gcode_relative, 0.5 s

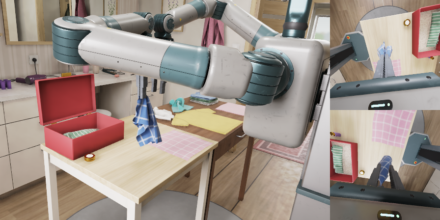R 509 35 298, -1 5 -100, -100 -4 0, 30. L 509 135 293, 0 -6 -100, 100 0 0, 2. Base. Camera -111 859 534, 55 -78 -30, -80 -59 7

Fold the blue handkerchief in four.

T1 G91 G1 X-1.3 Y-49.0 Z7.4 A-2.2 B-0.5 C14.4 S29.7
T2 G91 G1 X0.0 Y0.0 Z0.0 A0.0 B0.0 C0.0 S4.5
